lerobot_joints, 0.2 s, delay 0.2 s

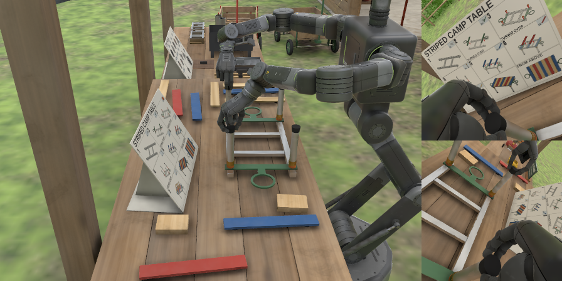R joints 87 48 -90 81 118 -65 -58, 511 -201 998, 0 0 -100, 12 99 0, 21, tips 13 29 124, 24 64 125, 6 67 125, -10 43 56, -22 42 51. L joints 101 43 -110 107 56 -67 83, 524 182 999, 0 1 -100, -99 -14 0, 22, tips 19 -30 124, 24 -68 126, 5 -66 125, -10 -43 57, -22 -42 51. Torso joints 345. Base. Camera 617 1492 1717, -1 -86 -51, -100 2 -1
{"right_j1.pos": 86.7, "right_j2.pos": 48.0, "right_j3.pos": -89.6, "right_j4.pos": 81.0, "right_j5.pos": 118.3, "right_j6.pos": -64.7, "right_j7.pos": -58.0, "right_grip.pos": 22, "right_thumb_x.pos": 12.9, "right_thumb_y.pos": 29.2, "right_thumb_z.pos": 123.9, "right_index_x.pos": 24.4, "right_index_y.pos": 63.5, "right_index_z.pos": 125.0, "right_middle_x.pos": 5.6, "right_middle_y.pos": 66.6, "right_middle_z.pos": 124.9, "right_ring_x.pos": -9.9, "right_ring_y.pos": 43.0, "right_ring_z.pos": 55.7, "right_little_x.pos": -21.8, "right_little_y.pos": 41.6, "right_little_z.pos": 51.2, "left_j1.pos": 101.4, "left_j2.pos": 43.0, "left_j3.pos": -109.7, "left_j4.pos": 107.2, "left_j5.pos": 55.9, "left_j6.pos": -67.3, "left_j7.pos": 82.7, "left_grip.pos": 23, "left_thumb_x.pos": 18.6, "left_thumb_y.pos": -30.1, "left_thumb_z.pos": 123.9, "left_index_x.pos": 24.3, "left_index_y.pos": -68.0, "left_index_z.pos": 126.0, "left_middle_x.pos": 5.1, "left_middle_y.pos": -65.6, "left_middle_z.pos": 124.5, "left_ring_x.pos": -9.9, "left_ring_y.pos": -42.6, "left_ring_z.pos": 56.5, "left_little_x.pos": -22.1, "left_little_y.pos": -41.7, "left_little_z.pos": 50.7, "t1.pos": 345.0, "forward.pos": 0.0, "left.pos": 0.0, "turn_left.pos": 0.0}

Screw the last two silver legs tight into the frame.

{"right_j1.pos": 86.8, "right_j2.pos": 48.1, "right_j3.pos": -89.6, "right_j4.pos": 81.1, "right_j5.pos": 118.1, "right_j6.pos": -64.4, "right_j7.pos": -57.5, "right_grip.pos": 6, "right_thumb_x.pos": 25.9, "right_thumb_y.pos": 59.2, "right_thumb_z.pos": 111.9, "right_index_x.pos": 21.9, "right_index_y.pos": 49.5, "right_index_z.pos": 119.9, "right_middle_x.pos": 5.9, "right_middle_y.pos": 51.0, "right_middle_z.pos": 118.7, "right_ring_x.pos": -10.0, "right_ring_y.pos": 43.2, "right_ring_z.pos": 55.3, "right_little_x.pos": -21.1, "right_little_y.pos": 40.7, "right_little_z.pos": 52.0, "left_j1.pos": 101.4, "left_j2.pos": 43.1, "left_j3.pos": -109.7, "left_j4.pos": 107.2, "left_j5.pos": 56.0, "left_j6.pos": -66.9, "left_j7.pos": 82.1, "left_grip.pos": 100, "left_thumb_x.pos": 15.9, "left_thumb_y.pos": 8.2, "left_thumb_z.pos": 123.9, "left_index_x.pos": 20.9, "left_index_y.pos": -104.7, "left_index_z.pos": 124.5, "left_middle_x.pos": 4.7, "left_middle_y.pos": -105.1, "left_middle_z.pos": 126.1, "left_ring_x.pos": -13.0, "left_ring_y.pos": -98.6, "left_ring_z.pos": 123.6, "left_little_x.pos": -28.3, "left_little_y.pos": -98.9, "left_little_z.pos": 105.4, "t1.pos": 345.0, "forward.pos": 0.0, "left.pos": 0.1, "turn_left.pos": 0.0}
